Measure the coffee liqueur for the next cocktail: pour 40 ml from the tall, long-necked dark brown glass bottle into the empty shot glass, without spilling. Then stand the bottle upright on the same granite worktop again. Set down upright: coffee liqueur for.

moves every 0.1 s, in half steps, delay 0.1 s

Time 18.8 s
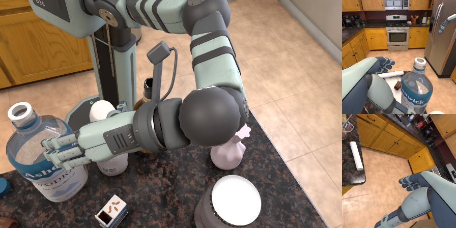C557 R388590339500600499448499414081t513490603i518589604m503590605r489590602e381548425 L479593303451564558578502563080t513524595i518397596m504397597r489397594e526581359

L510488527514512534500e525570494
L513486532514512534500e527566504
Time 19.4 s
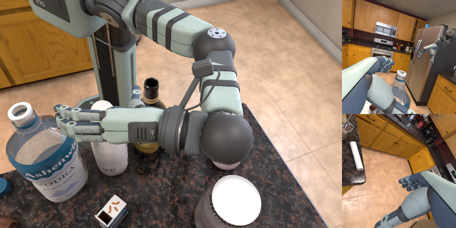C557 R388590340500600499448499414081t513490603i518589604m503590605r489590602e381548425 L484588312440534572580524555080t513524595i518397596m504397597r489397594e534602359

L553484562508502537500
L558482572506498538500
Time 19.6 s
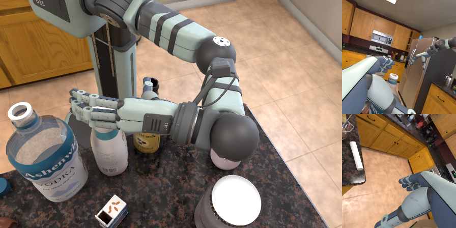C557 R388590339500600499448499414081t513490603i518589604m503590605r489590602e381548425 L488586318438523575577532555080t513524595i518397596m504397597r489397594e538610362

L556486572505494534500e526566550
L545490568506490527500
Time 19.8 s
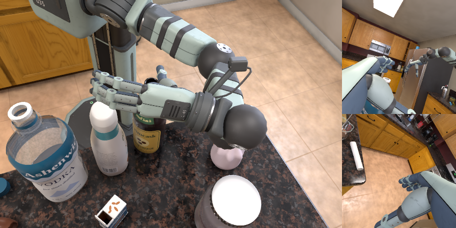C557 R388590339500600499448499414081t513490603i518589604m503590605r489590602e381548425 L495585325434513574571541557080t513524595i518397596m504397597r489397594e540618366

L539494563507486521500
L529496552507486517500
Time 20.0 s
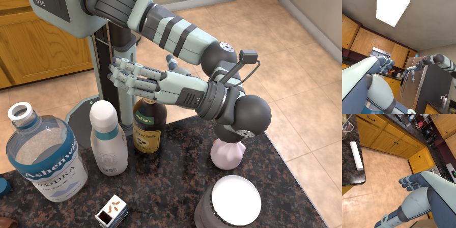C557 R388590339500600499448499414081t513490603i518589604m503590605r489590602e381548425 L499584331430505571565546561080t513524595i518397596m504397597r489397594e543623372

L516498538506488511500
L507500529507488507500
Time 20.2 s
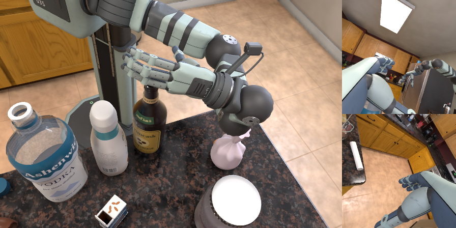C557 R388590340500600499448499414081t513490603i518589604m503590605r489590602e381548425 L502583335426499567559548565080t513524595i518397596m504397597r489397594e546622379

L504502524507488505500
L504504524507486503500
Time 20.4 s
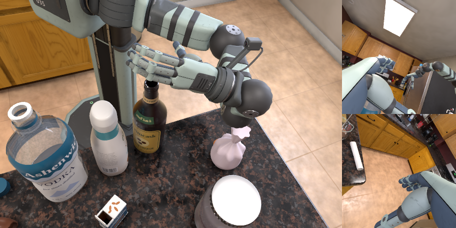C557 R388590339500600499448500414081t513490603i518589604m503590605r489590602e381548425 L503584337423496564554547569080t513524595i518397596m504397597r489397594e549619385

L505510521509480503500e516478574
L505520519513470504500
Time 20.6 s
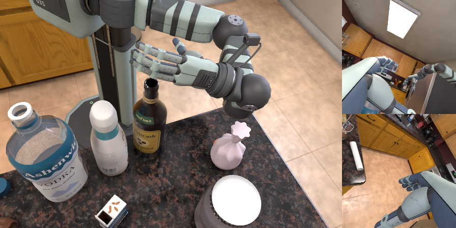C557 R388590339500600499448500414081t513490603i518589604m503590605r489590602e381548425 L504584339420494559550546573080t513524595i518397596m504397597r489397594e551616391

L505530515515466504500
L506538509516464501500
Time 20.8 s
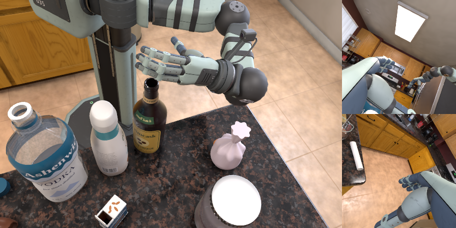C557 R388590339500600499448500414081t513490603i518589604m503590605r489590602e381548425 L504586340415490552543544579080t513524595i518397596m504397597r489397594e552612401

L508544501516464499500
L512548498516464499500e490448548
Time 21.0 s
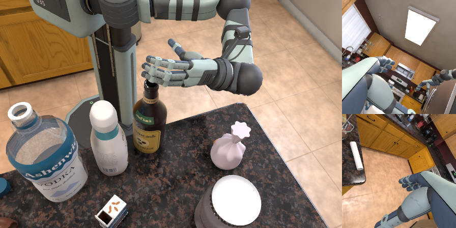C557 R388590340500600499448499414081t513490603i518589604m503590605r489590602e381548425 L505591341408486537529539588080t513524595i518397596m504397597r489397594e552606409

L514554500516464499500e488450538
L518558501514464498500
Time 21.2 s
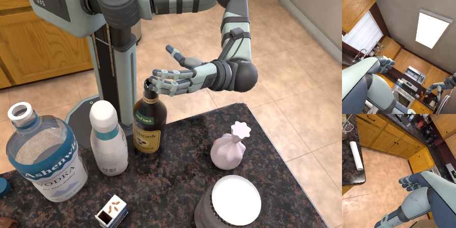C557 R388590339500600499448499414081t513490603i518589604m503590605r489590602e381548425 L506596340404484524517533593080t513524595i518397596m504397597r489397594e551601415

L523560504514464498500
L525562506514464498500
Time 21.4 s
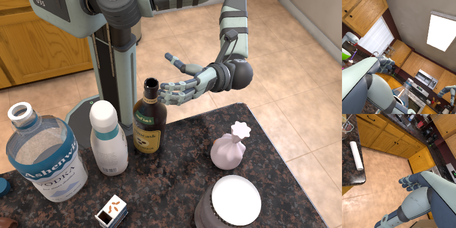C557 R388590339500600499448500414081t513490603i518589604m503590605r489590602e381548425 L508602339402484510505528596080t513524595i518397596m504397597r489397594e550596418

L526568510514466498500
L529572514516466497500e493476505
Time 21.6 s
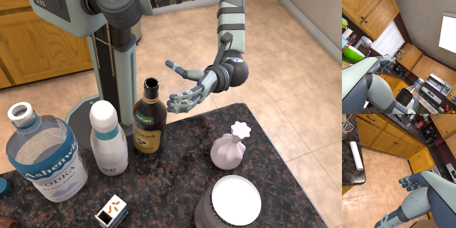C557 R388590340500600499448499414081t513490603i518589604m503590605r489590602e381548425 L510607339401484499495524597080t513524595i518397596m504397597r489397594e548594422

L530574520515466495500e492472499
L530576523515464495500e494484503
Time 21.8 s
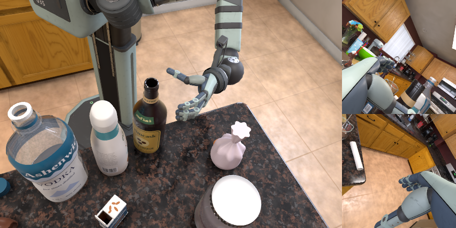C557 R388590340500600499448499414081t513490603i518589604m503590605r489590602e381548425 L514617340403486483480517597080t513524595i518397596m504397597r489397594e548592423

L527578530517466495500e498492498
L526580536519468495500e499496496
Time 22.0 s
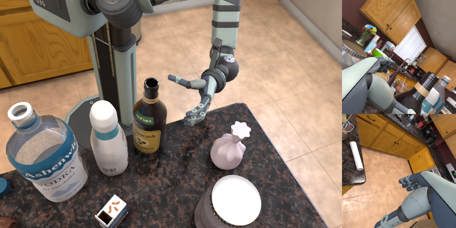C557 R388590339500600499448499414081t513490603i518589604m503590605r489590602e381548425 L518625342405489469468512594080t513524595i518397596m504397597r489397594e547590423

L523576539517470493500
L516570538517474493500
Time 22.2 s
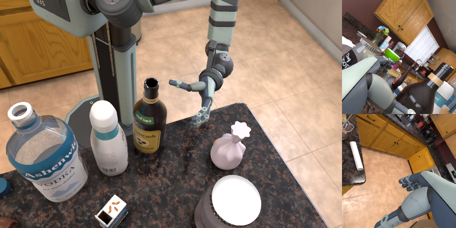C557 R388590340500600499448499414081t513490603i518589604m503590605r489590602e381548425 L520634346409493458458506590080t513524595i518397596m504397597r489397594e547589423

L509552531513482496500
L505532521510490496500
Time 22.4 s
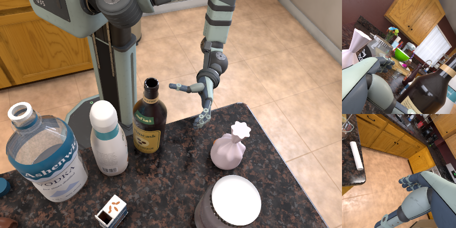C557 R388590340500600499448499414081t513490603i518589604m503590605r489590602e381548425 L522641349413498450450502587080t513524595i518397596m504397597r489397594e547590424

L502516512
L499506504502498500500
